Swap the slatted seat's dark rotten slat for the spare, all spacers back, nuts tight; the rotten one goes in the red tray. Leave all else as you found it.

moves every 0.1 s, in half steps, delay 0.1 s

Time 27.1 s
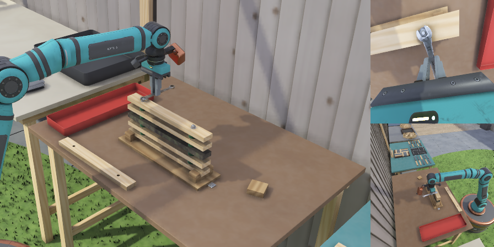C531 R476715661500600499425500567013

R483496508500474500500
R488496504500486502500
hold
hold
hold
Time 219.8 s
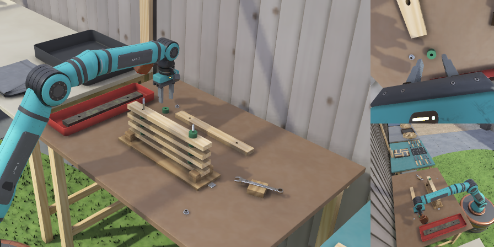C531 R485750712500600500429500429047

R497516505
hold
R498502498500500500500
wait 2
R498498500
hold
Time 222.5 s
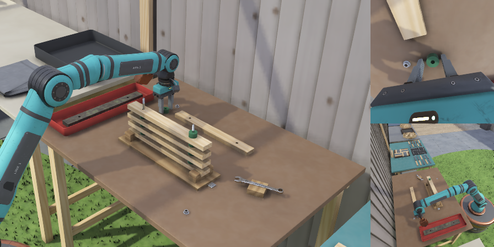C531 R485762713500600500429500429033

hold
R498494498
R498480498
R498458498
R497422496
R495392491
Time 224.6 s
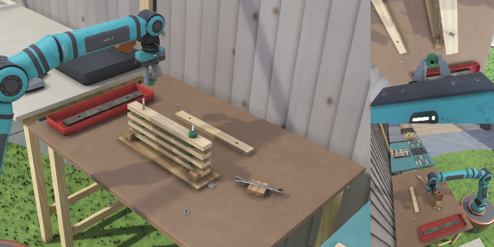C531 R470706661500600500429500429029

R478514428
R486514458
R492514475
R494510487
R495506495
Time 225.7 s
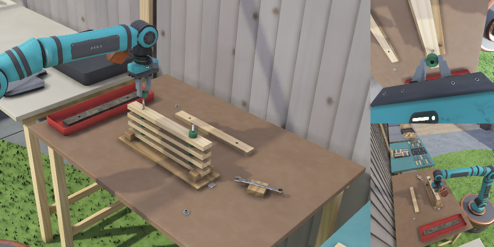C531 R466710649500600500429500429029

R496522499
R496532499
R496540499
R498546500
R498542500
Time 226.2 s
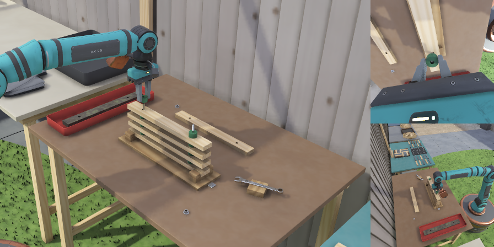C531 R466716648500600500429500429029

R498532500
R496522499
R496512499
R498508498
hold
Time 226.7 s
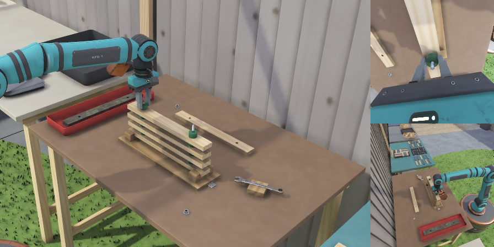C531 R466723649500600500429500429029

R498500500
hold
hold
R498498500500500500518
hold
hold
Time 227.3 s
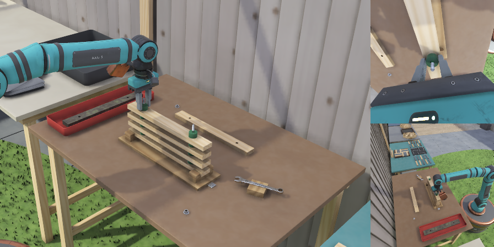C531 R466724649500600500429500429041

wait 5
R496496499
hold
hold
R496480499
R498460498
R500432498
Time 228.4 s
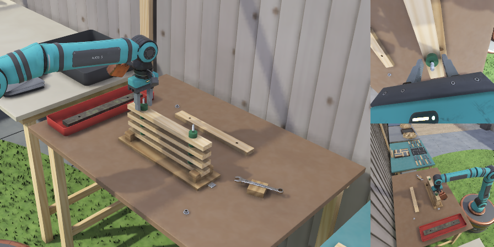C531 R466723649500600500429500429047

R506416501
R535424507
R570444512
R608476519
R630500522
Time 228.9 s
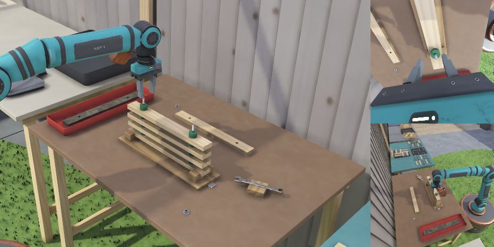C531 R471709649500600500429500429047

R639518523
R641526523500500498515
R639534523
R639538525
R637546525
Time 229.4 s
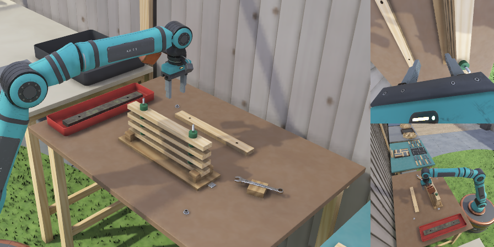C531 R502713654500600500429500429062

R633554524
R626564521
R620574520
R609588517
R597600517
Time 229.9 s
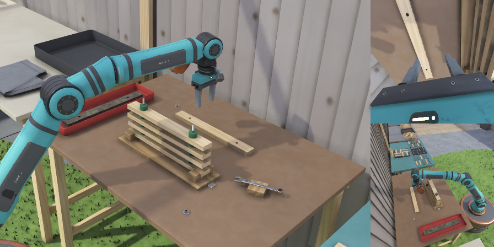C531 R527724658500600500429500429062

R575610514
R554608511
R531592506
R514568502
R504542499
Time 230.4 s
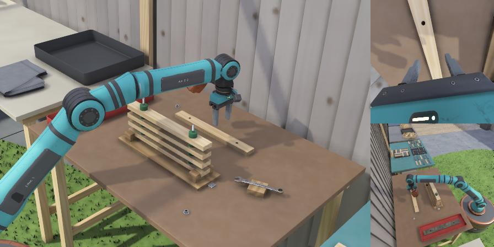C531 R542746661500600500429500429062

R500526498
R500516500
R498508500
R498504500
hold
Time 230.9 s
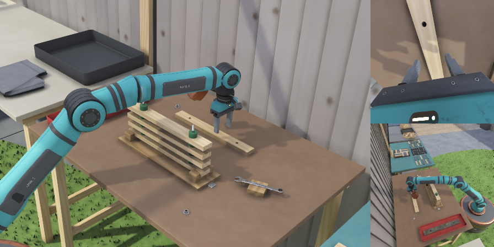C531 R543753661500600500429500429062

hold
hold
R498512498
R498528498
R498538498500502500500
R498538500
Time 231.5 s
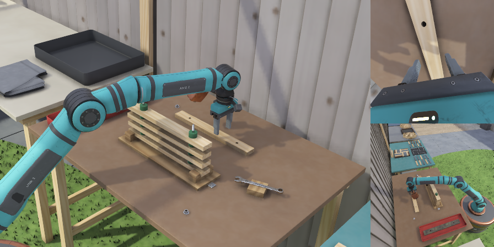C531 R543755661500600500429500429062

R496530501
R496522501
R496512499
R498506498
hold
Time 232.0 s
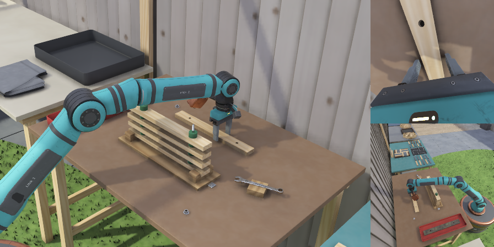C531 R543762661500600500429500430062

R498500500
hold
hold
hold
R498496498500500500473
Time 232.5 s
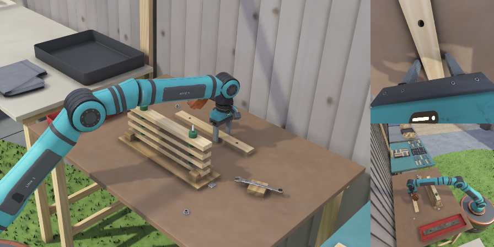C531 R543763661500600500429500430062

hold
hold
hold
R498494500
R498478500
R498458498
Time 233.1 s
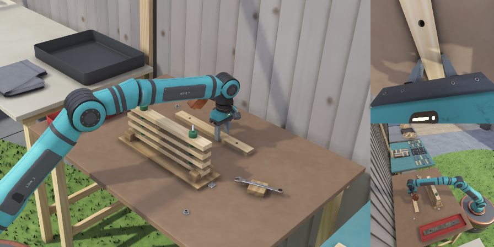C531 R543763661500600500429500430043

R495424497
R493394493
R486370490
R481358482
R472356474
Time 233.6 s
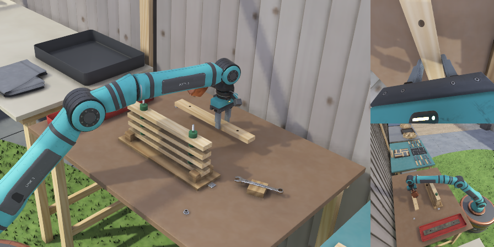C531 R542746660500600500429500430043

R463360465
R451368452
R439380442
R428392429
R418410419
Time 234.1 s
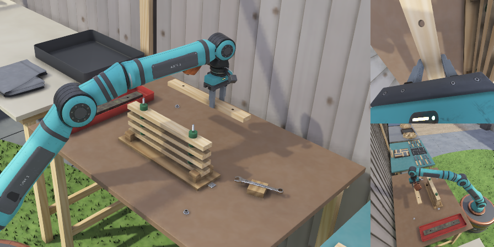C531 R534719652500600500429500430043

R411428409
R404446402
R399462399
R397478397500498502500
R402490403
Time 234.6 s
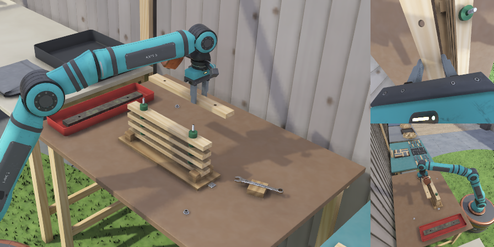C531 R513706631500600500429500429043

R411500409
R430508431
R449512451
R470514470
R481512482
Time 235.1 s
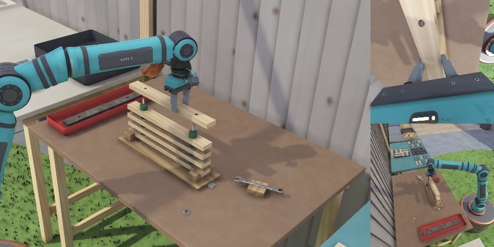C531 R499709617500600500430500429043

R489508491
R494504497
hold
hold
hold
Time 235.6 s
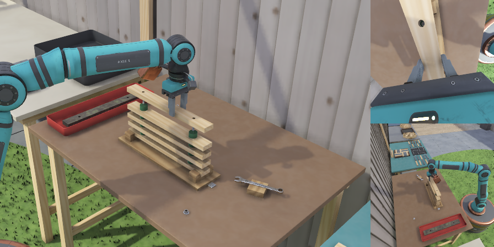C531 R498710616500600500429499429043

R496504501502500500500
R496512501
R496518501
R498520500
R498524498
R498530498
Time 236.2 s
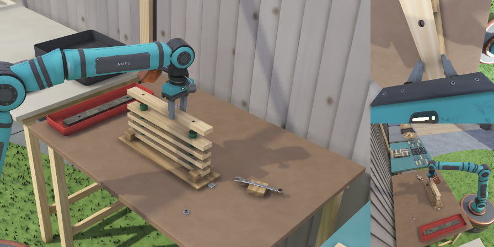C531 R498714616500600500429500429043

R498526498
R496520501
R496514501
R496508501
hold
